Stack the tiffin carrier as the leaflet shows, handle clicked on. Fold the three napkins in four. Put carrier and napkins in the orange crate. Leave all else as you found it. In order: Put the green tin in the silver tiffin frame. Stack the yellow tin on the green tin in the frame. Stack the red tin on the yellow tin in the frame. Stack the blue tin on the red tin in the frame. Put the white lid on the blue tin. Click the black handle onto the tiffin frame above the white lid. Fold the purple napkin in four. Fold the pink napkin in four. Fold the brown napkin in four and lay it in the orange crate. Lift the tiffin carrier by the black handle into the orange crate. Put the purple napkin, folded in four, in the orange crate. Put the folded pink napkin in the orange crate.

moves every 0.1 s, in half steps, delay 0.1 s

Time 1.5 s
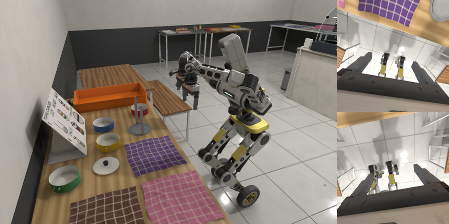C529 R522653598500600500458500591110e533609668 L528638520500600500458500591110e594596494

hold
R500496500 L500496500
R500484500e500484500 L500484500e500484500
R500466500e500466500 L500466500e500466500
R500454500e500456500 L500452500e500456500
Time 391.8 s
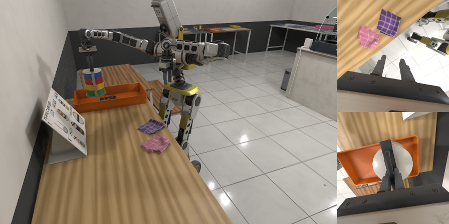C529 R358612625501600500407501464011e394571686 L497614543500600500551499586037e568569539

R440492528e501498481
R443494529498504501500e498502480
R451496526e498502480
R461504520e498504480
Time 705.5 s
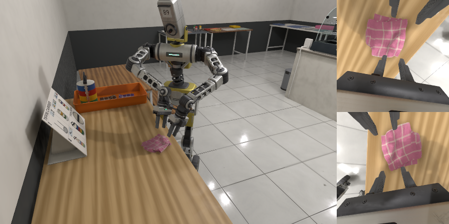C529 R485678522486593466429467438044e442598583 L501678501464593489570535562034e574607551

R497502499499498498500 L498502501501502497500
R498504497501498497500 L498504501
R497508495501496495500 L497508502502504496500
R497512495502494492500 L498512504503506494497
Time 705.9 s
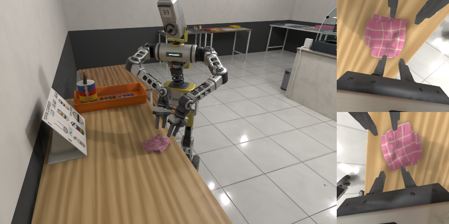C529 R485679522488593466429468437044e441599584 L501679501465593490571534562034e574607551

R494516494504492491500 L496514505503508494500
R493516492503490489500 L496516505503508494500
R495516491502488487500 L498516504502508492500
R493516492502490487503 L496516505504508491497
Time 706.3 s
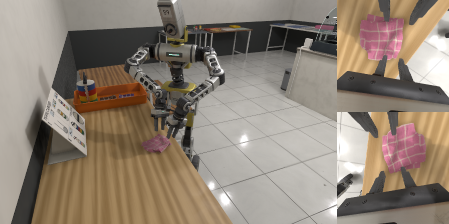C529 R484682520497594467431474432044e439602585 L500682502469595494576528558031e569608551

R493518492503490489500 L496518505504508491500
R493518492503490489500 L495520503504508491500
R494520494505492488500 L498524501504506491500
R495522496507496489497 L498526501504502491500
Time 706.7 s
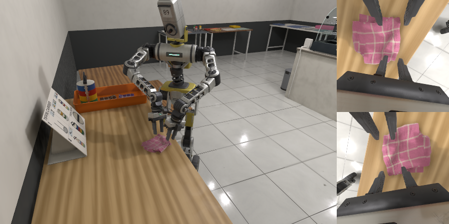C529 R483686519507595470434482427047e436606586 L499686503475597499581521554028e563610551

R499526498508498491500 L498524501505500493500
R502524499507498492500 L498522501503500494497
R501520502506500494500 L500518500502500496500
R500514500 L500514500502500496500
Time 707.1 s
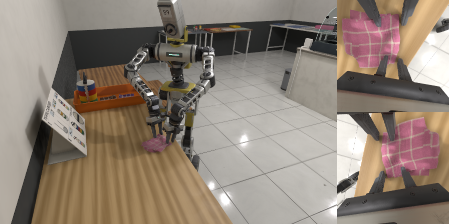C529 R482691518515596475435490425044e436611587 L499691503480598502582516554025e556613553

R500508500502500499500
hold
hold
hold
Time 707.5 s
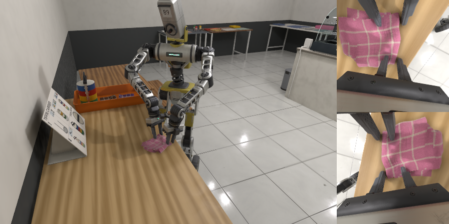C529 R482692518515596476435492425044e437612587 L499692503482598503583514555025e553614554

hold
R498504497498500501494 L497504499499500503497
R495504496498500504487 L496502498498500504494
R493504492496500505500 L496502498498500504500
R492502491496500505493 L494502497498500504496
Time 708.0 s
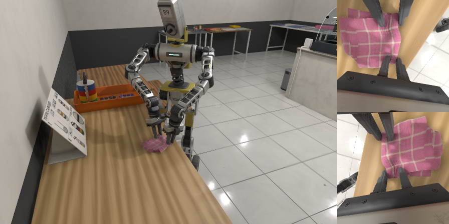C529 R482692518514596476435491425031e437612587 L499692503480598502582516555019e554614553

R490504490494502506500 L494502497497500506500
R492502491494502506494 L495502496497500506495
R492502491492500507500 L497502495498500504500
R492502491491500505494 L495502496498500504497
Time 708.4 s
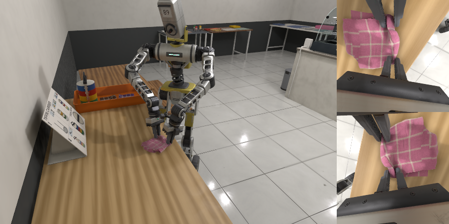C529 R481692517511595472435486425018e437612587 L498692503477597500582519554011e556614553

R493502492491500505500 L495502496496500505500
R493502492494500506495 L495500496496500505497
R493502492496500505500e506492494 L495500496498500504500
R496500493498500504495 L496500498498500504500
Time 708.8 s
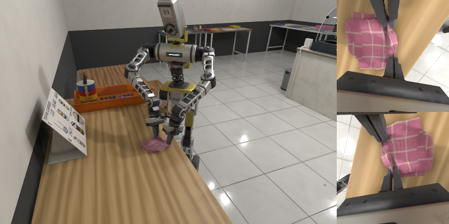C529 R480692515508594468436480426006e437611587 L497692502474597497581523554002e557614553

R497500495497500502500 L498500497499500503500
R495500496 L498500497
hold
hold
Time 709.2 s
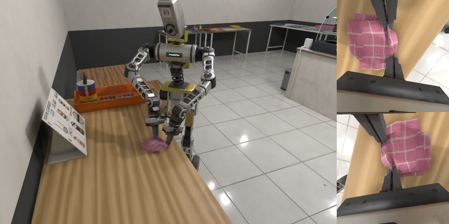C529 R479692514507594466436478426003e437610586 L497692501473596497581525554002e557615553

hold
R500498500 L499498498500496500500
R502496499502498499500 L499496498502492499500
R502494499 L500492496503486498500
R502490499504496500500 L499490494503482498500
